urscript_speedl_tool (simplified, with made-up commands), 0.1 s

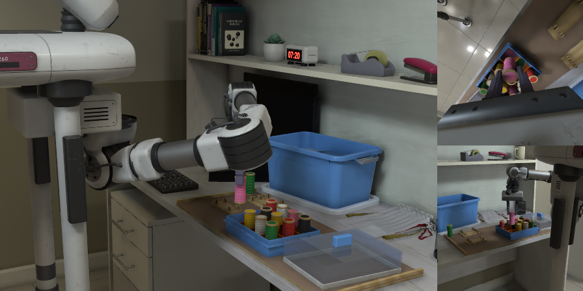R 63 419 1500, 1 100 1, 15 -1 99, 30. Base. Camera 579, 0 22 98, 100 -1 0

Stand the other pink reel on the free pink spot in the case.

speedl(in_tool([-0.014, -0.003, 0.080, 0.00, 0.00, 0.00]), a=5)
rq_move(193)
set_base([0.000, 0.000, 0.00])
